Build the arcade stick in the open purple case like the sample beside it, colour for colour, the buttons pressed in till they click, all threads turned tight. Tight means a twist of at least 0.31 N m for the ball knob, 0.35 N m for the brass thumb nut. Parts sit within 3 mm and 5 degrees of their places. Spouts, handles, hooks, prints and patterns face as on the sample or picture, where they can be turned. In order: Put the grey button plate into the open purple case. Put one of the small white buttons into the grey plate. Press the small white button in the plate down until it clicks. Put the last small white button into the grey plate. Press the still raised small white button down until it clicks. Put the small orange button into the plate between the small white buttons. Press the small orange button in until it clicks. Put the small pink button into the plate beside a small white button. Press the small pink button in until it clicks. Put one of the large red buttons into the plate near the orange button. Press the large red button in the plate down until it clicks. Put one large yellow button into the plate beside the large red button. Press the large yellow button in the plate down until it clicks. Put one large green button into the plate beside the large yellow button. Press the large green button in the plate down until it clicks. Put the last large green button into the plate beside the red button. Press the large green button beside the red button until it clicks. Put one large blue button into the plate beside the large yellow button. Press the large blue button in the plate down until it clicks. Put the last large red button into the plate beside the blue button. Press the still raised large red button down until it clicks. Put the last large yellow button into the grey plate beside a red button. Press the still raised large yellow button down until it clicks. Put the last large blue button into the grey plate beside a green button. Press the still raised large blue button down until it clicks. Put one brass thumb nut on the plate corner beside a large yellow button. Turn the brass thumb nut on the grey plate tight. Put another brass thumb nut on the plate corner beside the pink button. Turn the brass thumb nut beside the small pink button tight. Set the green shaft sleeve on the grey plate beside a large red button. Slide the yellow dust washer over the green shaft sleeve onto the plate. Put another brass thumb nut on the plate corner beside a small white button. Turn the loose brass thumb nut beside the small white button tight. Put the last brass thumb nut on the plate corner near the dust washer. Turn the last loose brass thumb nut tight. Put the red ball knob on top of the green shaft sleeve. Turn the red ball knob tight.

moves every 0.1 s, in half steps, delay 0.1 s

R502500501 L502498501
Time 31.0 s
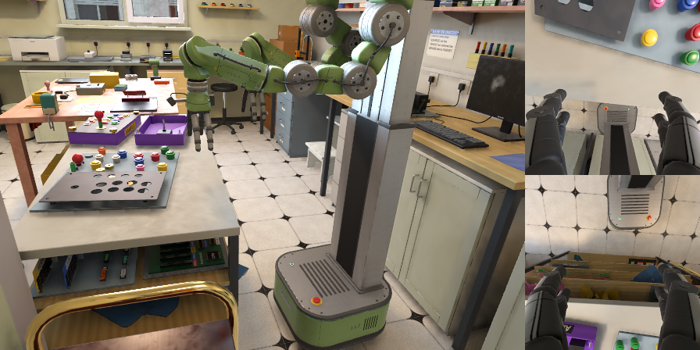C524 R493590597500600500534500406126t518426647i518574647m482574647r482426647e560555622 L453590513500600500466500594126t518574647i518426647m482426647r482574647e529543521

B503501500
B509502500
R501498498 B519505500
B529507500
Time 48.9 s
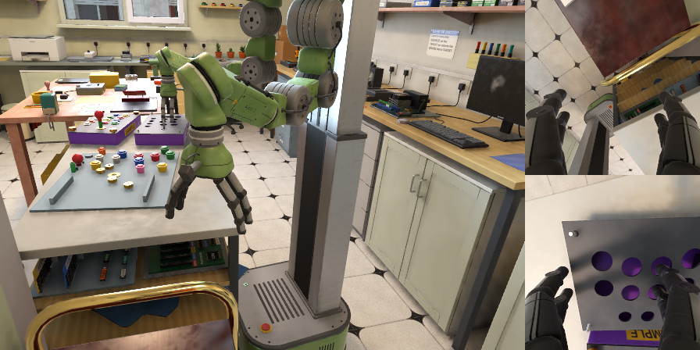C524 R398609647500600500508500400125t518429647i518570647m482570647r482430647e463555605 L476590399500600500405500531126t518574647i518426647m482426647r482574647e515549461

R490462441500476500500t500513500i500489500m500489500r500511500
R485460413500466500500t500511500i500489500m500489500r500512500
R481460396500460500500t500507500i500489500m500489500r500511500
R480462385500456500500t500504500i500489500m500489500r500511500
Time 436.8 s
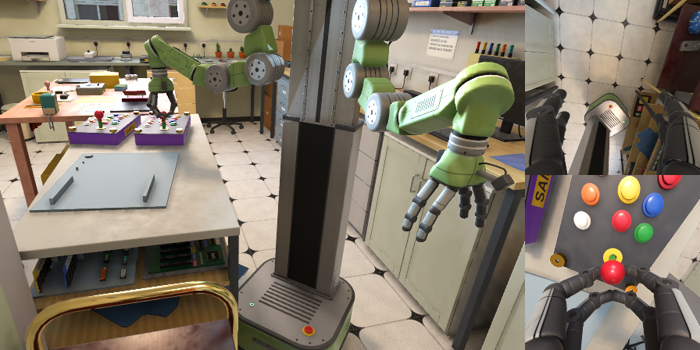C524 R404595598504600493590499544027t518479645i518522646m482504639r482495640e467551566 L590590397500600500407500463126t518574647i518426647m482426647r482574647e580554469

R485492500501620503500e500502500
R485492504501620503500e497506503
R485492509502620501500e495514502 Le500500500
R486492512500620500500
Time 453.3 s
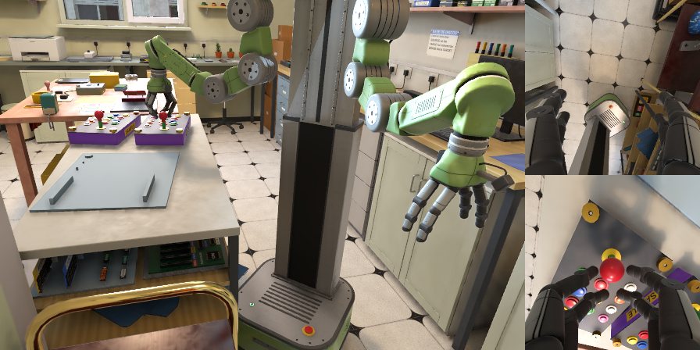C524 R399596606495600505423500437042t518471646i518529646m482517643r482483643e464561568 L590590397500600500407500463126t518574647i518426647m482426647r482574647e580554469

R500500500500484500500t500502500
R497500497500460500500m500504501r500496501
R494500493500432500500
R494500489500408500500
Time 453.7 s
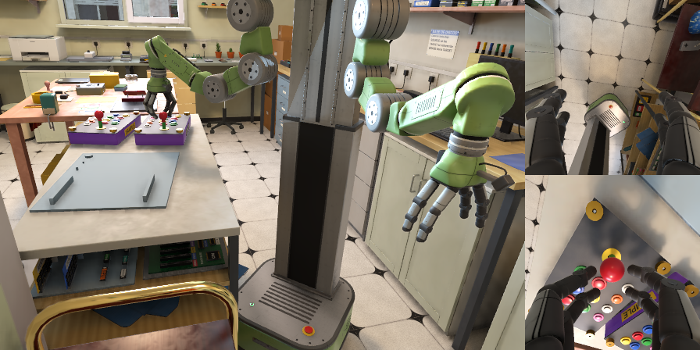C524 R398596606495600505431500428043t518471646i518529647m482527646r482473646e464560568 L590590397500600500407500463126t518574647i518426647m482426647r482574647e580554469

R496498485500394500500
R499498482500388500500
R503498484500388500500
R506500485500388500500
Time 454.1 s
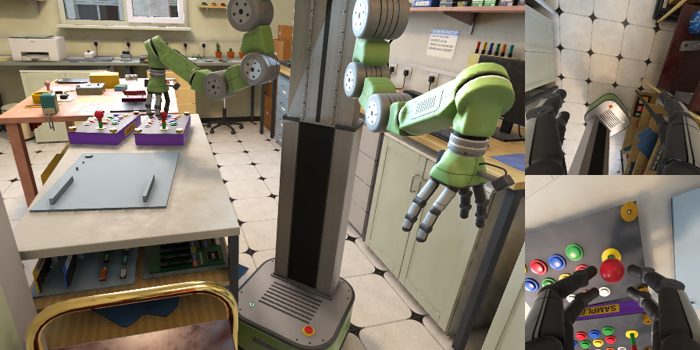C524 R397596602493600500495500400042t518471646i518529647m482529647r482471647e465557567 L590590397500600500407500463126t518574647i518426647m482426647r482574647e580554469

R508500486500390500500
R512500488500390500500
R513498490500390500500
R516498494500390500500
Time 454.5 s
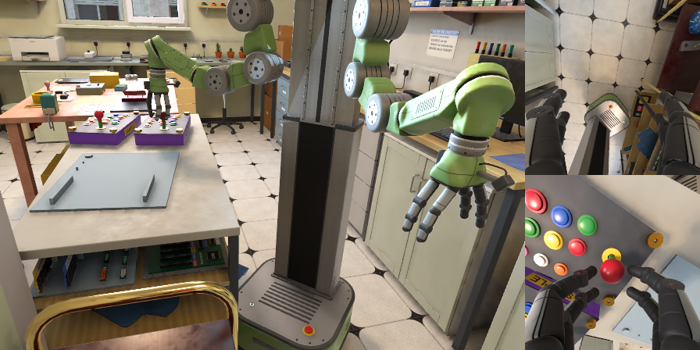C524 R399596599495600495567500426042t518471646i518529647m482529647r482471647e467553566 L590590397500600500407500463126t518574647i518426647m482426647r482574647e580554469

R515498496500406500500
R512498498500430500500i500498500m500499500r500501500
R506500501500456500500t500506500i500493500m500493500r500507500
R504500502500476500500t500511500i500488500m500488500r500512500
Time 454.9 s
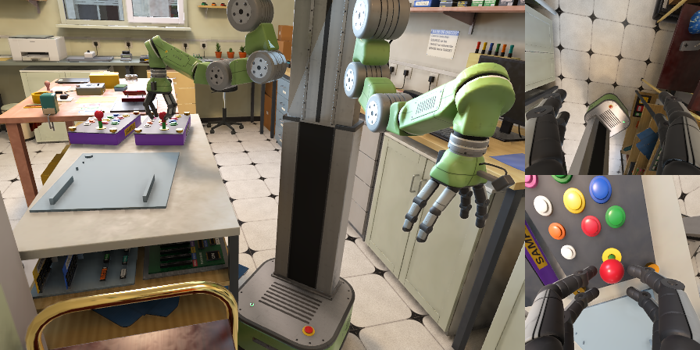C524 R401596598499600494599500483042t518471646i518529647m482529647r482471647e468548565 L590590397500600500407500463126t518574647i518426647m482426647r482574647e580554469

Rt500509500i500491500m500491500r500509500
Rt500513496i500479493m500480493r500520493
Rt500529485i500457474m500461476r500538477
Rt500540474i500445456m500452460r500548461
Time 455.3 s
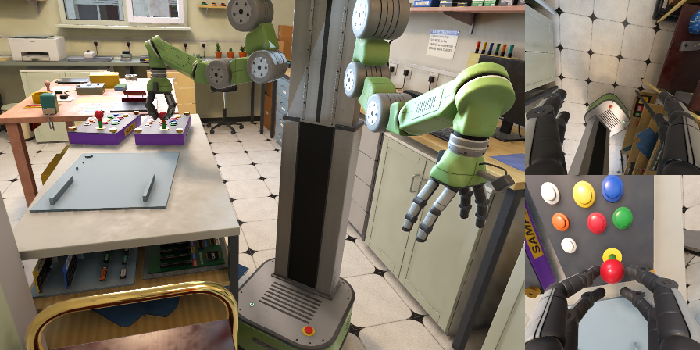C524 R402596598500600494600500494030t518478647i518523648m482517646r482483646e468548565 L590590397500600500407500463126t518574647i518426647m482426647r482574647e580554469

Rt500538476i500447460m500466473r500534473
Rt500540476i500445460m500465474r500535474
Rt500541474i500444456m500464472r500536472
Ri500443456m500463471r500537471
R503494503t500540475i500444457m500464471r500536471
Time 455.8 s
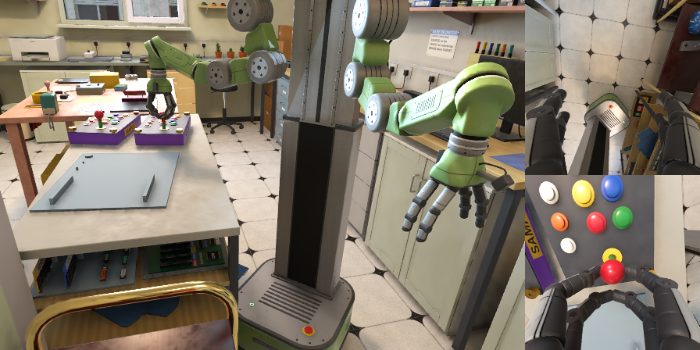C524 R402596598500600493600499493026t518480645i518522646m482504640r482495640e468548565 L590590397500600500407500463126t518574647i518426647m482426647r482574647e580554469

R503492503t500539476i500445460m500465473r500535473
Rt500538477i500446461m500466474r500534474
Rt500538478i500447462m500467475r500533475
Ri500447463r500533476
Rt500537479m500467476
R501492503500508500500
R496492505500544500500i500448464m500468476r500532476
R491492507502580501500
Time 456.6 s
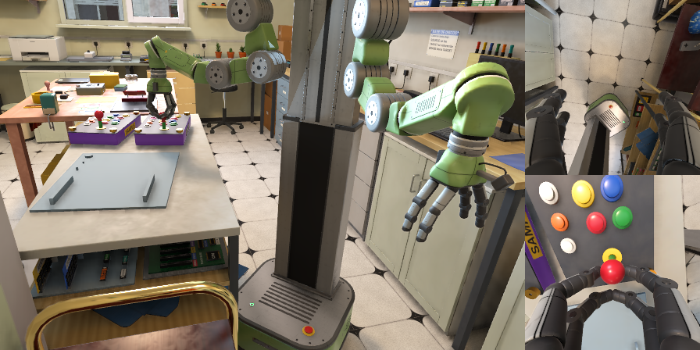C524 R401596598500600493600499491026t518479646i518522646m482505640r482495640e468548566 L590590397500600500407500463126t518574647i518426647m482426647r482574647e580554469

R490492509502598501500t501536480i500449465m500469477r500531477
R491492511502602501500t501535481i500449466m500469478r500531478
R492492514502604501500i500449467r500530478
R494492515502604501500t500535481m500470478
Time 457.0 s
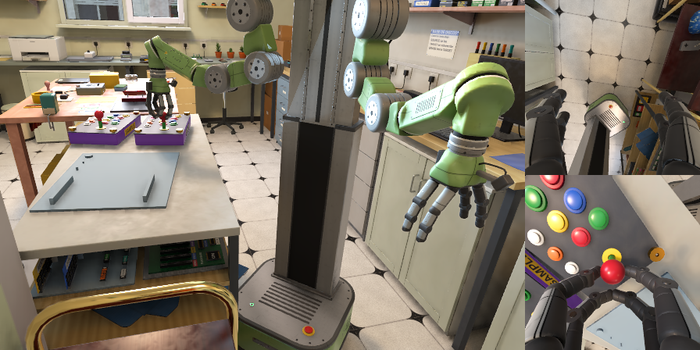C524 R399596599496600494576499435026t519480646i518522646m482505641r482495640e467553566 L590590397500600500407500463126t518574647i518426647m482426647r482574647e580554469

R497492518502604501500i500450467r500530479
R499492517500604500500
R501492518500602500500t500534482i500450468m500471479
R504492517502602501500
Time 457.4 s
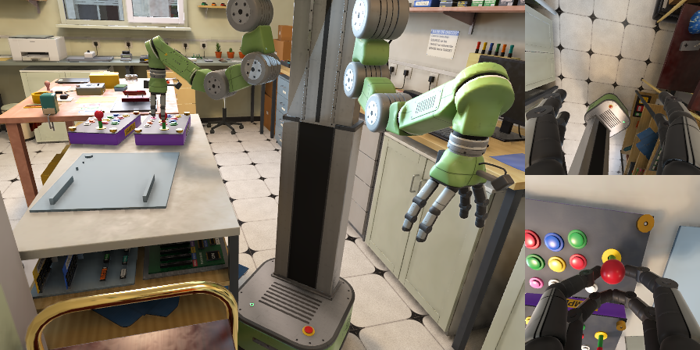C524 R398596602493600498513499401027t518480646i518522647m482505641r482495640e465558567 L590590397500600500407500463126t518574647i518426647m482426647r482574647e580554469

R506492516503602499500m500471480r500529480
R509492515501600498500e495504502
R510492513500586500500e497496501
R509492510500564500500t500533482i500451469e497494501
